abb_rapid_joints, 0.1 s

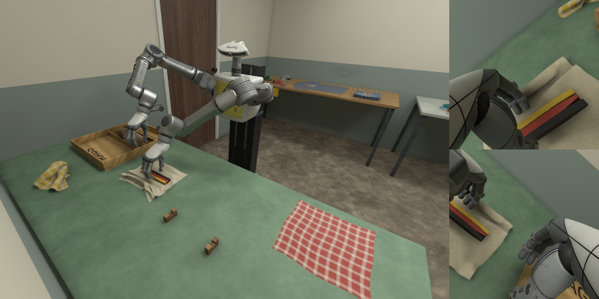R joints 114 49 -120 86 -91 34 -124, 720 -123 919, 3 0 -100, 99 17 2, 44, tips 14 20 134, 25 81 135, 6 82 136, -11 82 131. L joints 102 37 -116 90 61 -46 97, 782 68 853, 2 -1 -100, -100 -4 -1, 47, tips 13 -19 134, 25 -82 136, 7 -82 135, -12 -83 131. Torso joints 603. Base. Camera 1196 766 1410, -70 -52 -50, -61 79 3
T_ROB_R: MoveAbsJ [113.7,49.0,-120.4,85.9,-90.5,34.4,-123.9], vmax, fine, tool0;
T_ROB_R: g_MoveTo 44.5;
T_ROB_R: Set_thumb [13.6,20.4,134.5];
T_ROB_R: Set_index [24.8,80.7,135.4];
T_ROB_R: Set_middle [6.3,81.6,135.6];
T_ROB_R: Set_ring [-11.4,82.0,131.4];
T_ROB_L: MoveAbsJ [101.9,36.9,-115.6,89.9,61.0,-46.2,97.1], vmax, fine, tool0;
T_ROB_L: g_MoveTo 46.6;
T_ROB_L: Set_thumb [13.4,-19.3,134.0];
T_ROB_L: Set_index [25.0,-82.0,135.6];
T_ROB_L: Set_middle [6.8,-82.2,135.3];
T_ROB_L: Set_ring [-11.7,-82.5,131.4];
Set_torso [603.4];
Set_base [0.0,0.0,0.0];

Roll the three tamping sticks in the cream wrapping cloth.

T_ROB_R: MoveAbsJ [112.8,45.6,-120.3,84.3,-91.0,34.5,-121.3], vmax, fine, tool0;
T_ROB_R: g_MoveTo 44.2;
T_ROB_R: Set_thumb [13.9,20.6,134.5];
T_ROB_R: Set_index [24.7,80.8,135.4];
T_ROB_R: Set_middle [6.3,80.8,135.5];
T_ROB_R: Set_ring [-11.5,81.4,131.4];
T_ROB_L: MoveAbsJ [102.6,37.4,-115.5,90.6,61.8,-46.5,96.6], vmax, fine, tool0;
T_ROB_L: g_MoveTo 46.5;
T_ROB_L: Set_thumb [13.3,-19.4,134.0];
T_ROB_L: Set_index [25.0,-81.7,135.6];
T_ROB_L: Set_middle [6.8,-81.9,135.3];
T_ROB_L: Set_ring [-11.6,-82.6,131.3];
Set_base [0.2,0.0,0.0];
